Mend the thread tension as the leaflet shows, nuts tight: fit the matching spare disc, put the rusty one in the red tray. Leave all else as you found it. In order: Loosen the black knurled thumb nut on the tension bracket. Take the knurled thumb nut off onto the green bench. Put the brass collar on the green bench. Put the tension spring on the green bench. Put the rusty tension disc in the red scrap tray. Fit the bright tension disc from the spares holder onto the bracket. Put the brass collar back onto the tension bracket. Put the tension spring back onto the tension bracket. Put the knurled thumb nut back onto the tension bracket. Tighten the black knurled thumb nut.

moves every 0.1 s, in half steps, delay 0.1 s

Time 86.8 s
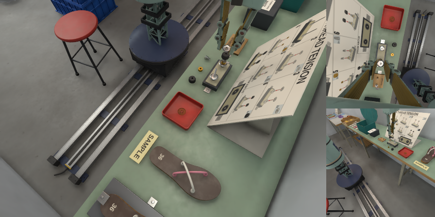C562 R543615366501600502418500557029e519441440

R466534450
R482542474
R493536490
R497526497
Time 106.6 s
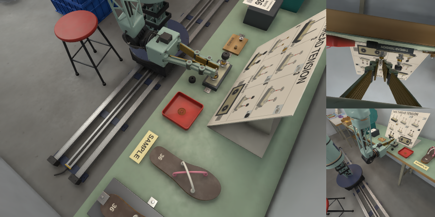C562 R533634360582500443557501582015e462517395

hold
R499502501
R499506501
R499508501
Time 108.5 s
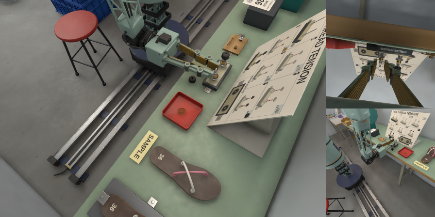C562 R532636361582500443557501582030e461518395

R493498507501504510510
R491496508500504518500
R488498505499504525500
R487496506497502535500
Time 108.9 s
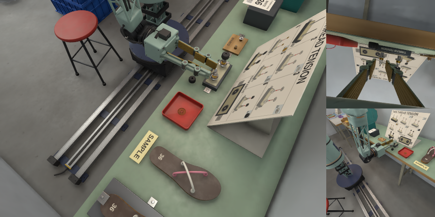C562 R530635362580507441559506581040e461513396

R485498508495502542500
R485494508495500548500
R488494505495498551500
R489490502493496552500
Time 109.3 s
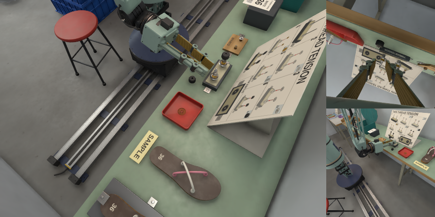C562 R527635363574528439555527579040e462497401

R487490501493494552500
R487488498493492552500
R490486498495492551500
R492486497496490549500
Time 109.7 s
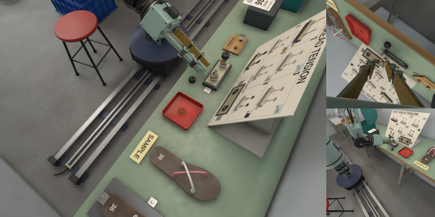C562 R524632363562550440534552578040e471472411

R489486497495490548500
R489488497496488547500
R492488497498488545500
R492486497499488544500
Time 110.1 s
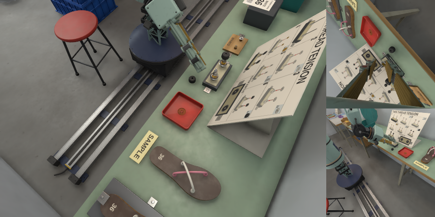C562 R522630363551563442512562578040e478460418

R490486495499488544500
R490486495501488543500
R490488495502488541500
R489492494505488538500
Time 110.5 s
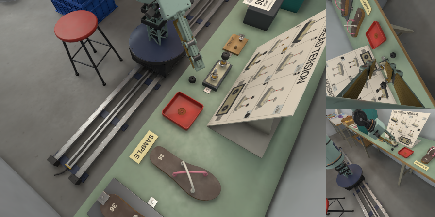C562 R520627362537575446486562577040e486448427

R489496491505486536500
R490504492508486536500
R493510493511486533500
R499514496511486530500
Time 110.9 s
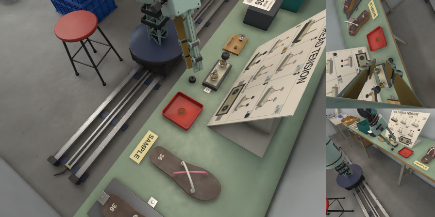C562 R518628361522586454460551576040e495442433

R499516496513486529500
R501516499514486528500
R501516499517484525500
R501516499517484522500
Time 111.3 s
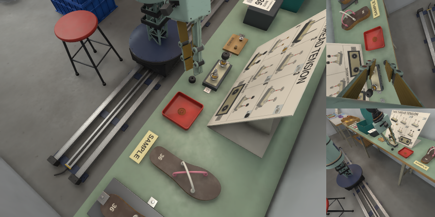C562 R517632361510593465443534575040e501443433

R499516496517484519500
R497514494519486515500
R499514493521486514500
R501514499522484510500
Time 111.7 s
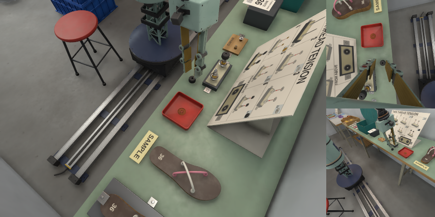C562 R517635361503597477433519572040e504446431

R501514499521484508500
R500512500520486504500
R503512500518488502500
R500510500514492501500
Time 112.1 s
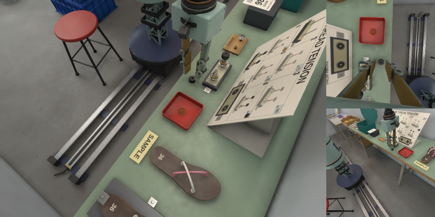C562 R518638361500600492425505566040e505451427

R499508499510494499500
R500508500507496499500
R500504500
R500504500
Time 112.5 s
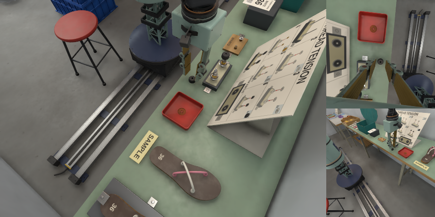C562 R518639361500600500422500563040e505455424

R499502499500500500500
hold
hold
hold
R500514500
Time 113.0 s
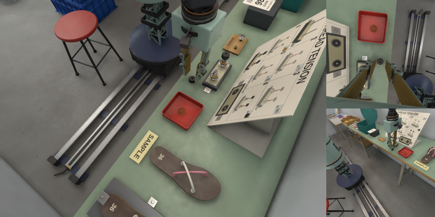C562 R518639361500600500422500563040e505456424

R500526500
R500532500
R500526500
R500518500
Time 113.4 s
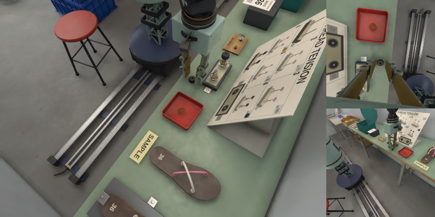C562 R518644361500600500422500563040e506460421

R500512500
hold
hold
hold
